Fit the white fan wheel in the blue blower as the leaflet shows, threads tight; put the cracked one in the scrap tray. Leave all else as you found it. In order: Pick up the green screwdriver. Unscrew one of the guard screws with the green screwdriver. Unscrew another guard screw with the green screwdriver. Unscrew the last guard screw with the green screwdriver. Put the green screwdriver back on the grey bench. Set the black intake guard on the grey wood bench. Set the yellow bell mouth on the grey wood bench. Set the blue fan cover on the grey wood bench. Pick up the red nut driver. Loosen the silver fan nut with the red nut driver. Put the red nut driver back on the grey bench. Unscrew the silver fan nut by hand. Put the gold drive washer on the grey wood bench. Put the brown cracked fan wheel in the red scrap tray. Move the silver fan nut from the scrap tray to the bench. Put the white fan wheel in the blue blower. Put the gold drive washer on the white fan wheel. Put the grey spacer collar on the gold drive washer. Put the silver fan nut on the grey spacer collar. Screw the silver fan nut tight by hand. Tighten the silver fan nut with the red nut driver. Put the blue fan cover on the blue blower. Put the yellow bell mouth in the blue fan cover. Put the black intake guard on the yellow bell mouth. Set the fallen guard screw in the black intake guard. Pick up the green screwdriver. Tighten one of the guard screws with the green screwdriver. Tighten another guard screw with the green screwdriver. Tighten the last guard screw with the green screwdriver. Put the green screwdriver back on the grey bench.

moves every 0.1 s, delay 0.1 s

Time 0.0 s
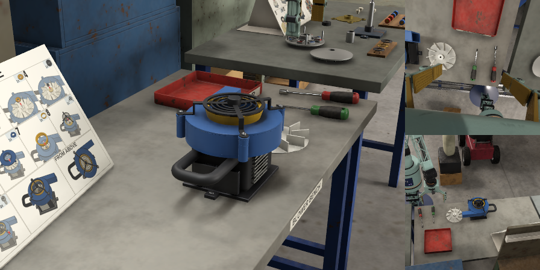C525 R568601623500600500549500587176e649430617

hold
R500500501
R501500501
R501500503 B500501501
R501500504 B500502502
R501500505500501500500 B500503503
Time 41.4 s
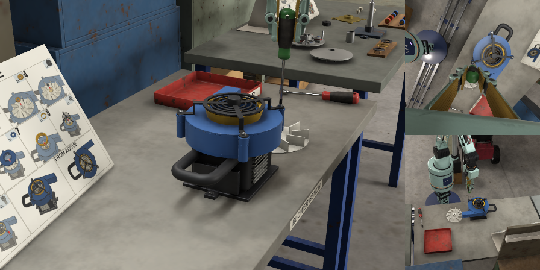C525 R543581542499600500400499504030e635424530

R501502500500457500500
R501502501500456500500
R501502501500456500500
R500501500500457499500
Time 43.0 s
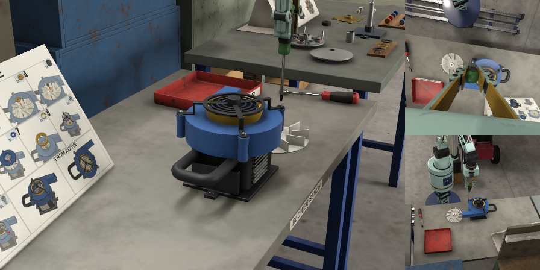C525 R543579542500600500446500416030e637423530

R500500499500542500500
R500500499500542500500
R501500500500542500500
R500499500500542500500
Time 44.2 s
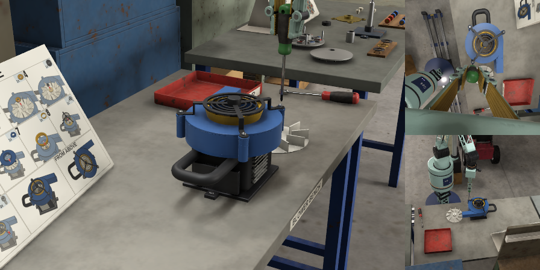C525 R543579542500600500434500575030e636423529

R499500500500542500500
R499500499500542500500
R500500499500542500500
R500500500500542500500
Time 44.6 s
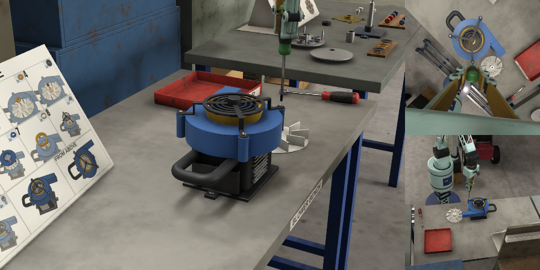C525 R542579542500600500489500599030e636423529

R500499501499542500500
R499500500499542500500
R500500500500542500500
R500500500501542500500
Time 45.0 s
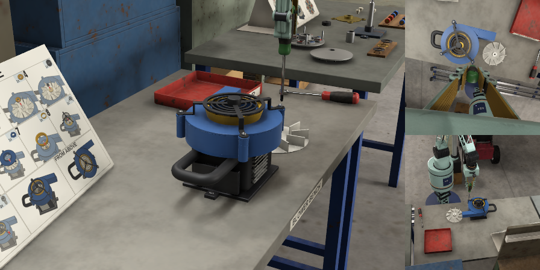C525 R542579542500600499549500587030e636423529

R500499500500541500500
R499499500500542500500
R499500501500542500500
R500500501500542500500
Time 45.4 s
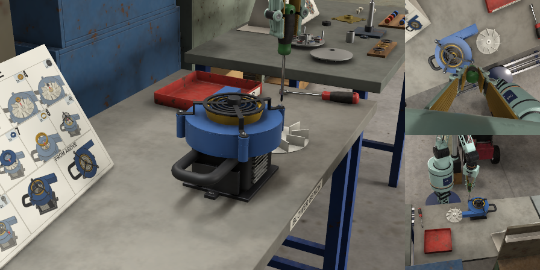C525 R542579542500600500590500543030e636423529

R500501501500542500500
R500503500500542500500
R500507500500542500500
R500508500500534500500
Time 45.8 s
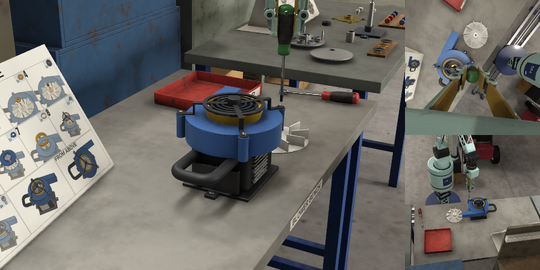C525 R542579542500600500599500484030e635424530

R500505500500505501500
R501502499500475500500
R501501499500459500500
R500501500500457500500
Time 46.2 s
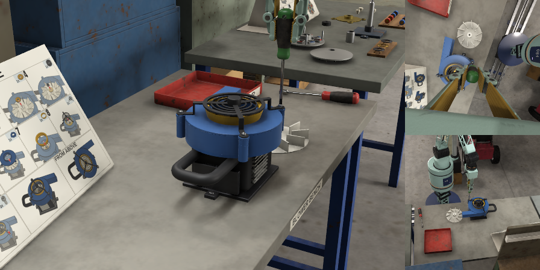C525 R542581542500600500596500472030e635424530

R500501500500457500500
R500501500500457500500
R500501499500456500500
R501501499500457500500
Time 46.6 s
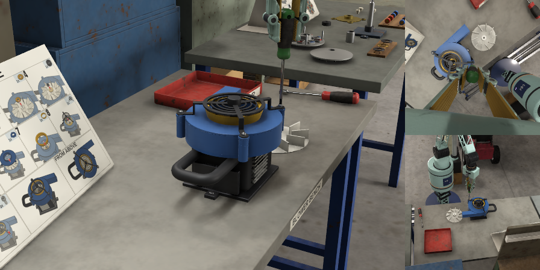C525 R542581542500600500595500532030e635424530

R501501499500457500500
R501501499500457500500
R500501500500457499500
R500501500500457499500
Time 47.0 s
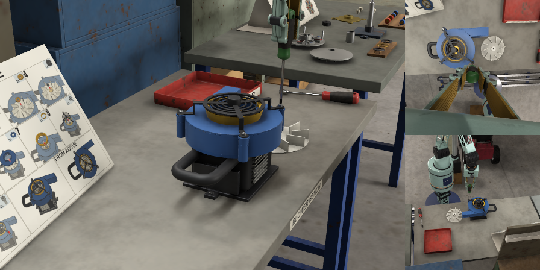C525 R542581542499600500558500581030e635424529

R500501500500457499500
R501501500500457500500
R501501500500457500500
R501501500500457500500
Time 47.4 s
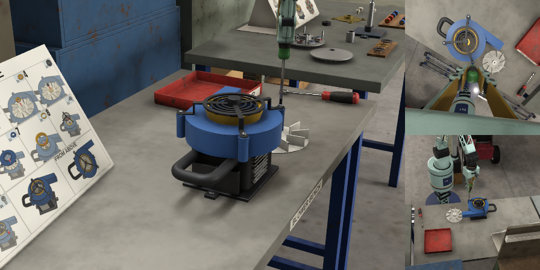C525 R542581542499600500500500600030e635424529

R501501500500457499500
R501501500500457499500
R500501500500458499500
R501501500500458499500
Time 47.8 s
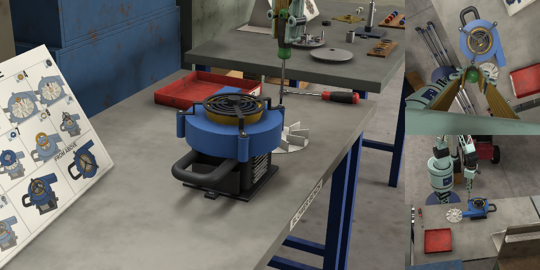C525 R542581542499600500442500582030e635424529

R501501500500457500500
R501501500500457500500
R500501500500458499500
R500501500500458499500
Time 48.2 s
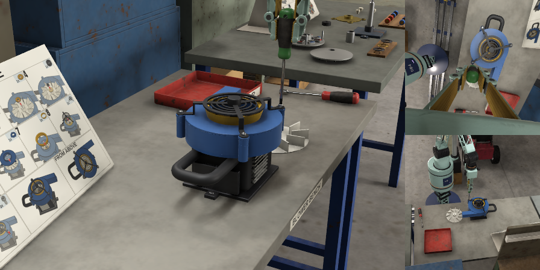C525 R543581542499600500406499533030e636423529

R500501500500457499500
R501501500500458500500
R500501500500458499500
R500501500500458499500
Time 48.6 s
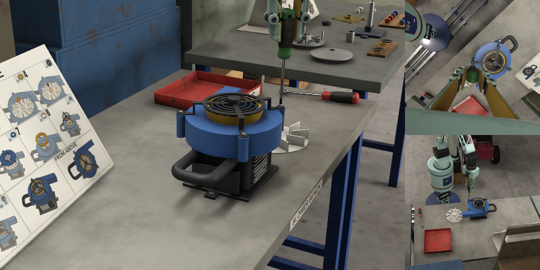C525 R543581542499600500404499473030e636424529

R500501501500458499500
R501501501500458500500
R500501500500458500500
R500501500500463499500
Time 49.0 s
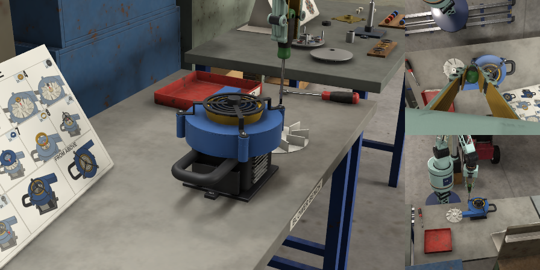C525 R543581542499600500437499422030e635424530

R499501500500478499500
hold
hold
R501496500500500500500
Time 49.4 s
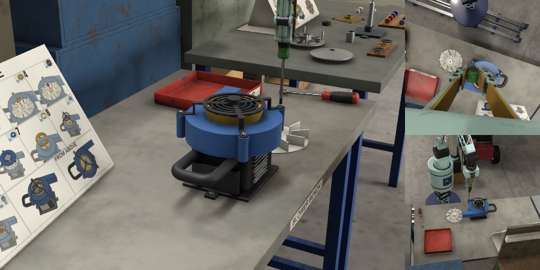C525 R542581542500600500468500405030e635424530

R501491500500503500500
R501492500500518500500
R500497500500534500500
R499500500500541499500
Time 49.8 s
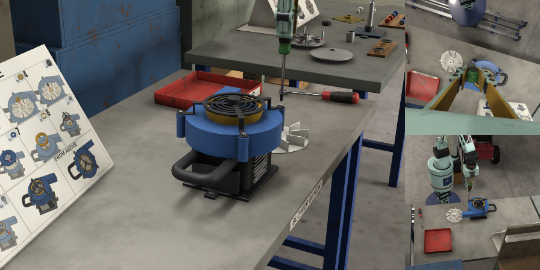C525 R543578542499600500459500409030e637423529

R500499500500542499500
R500500500500542500500
R500500499500542500500
R500500499500541500500
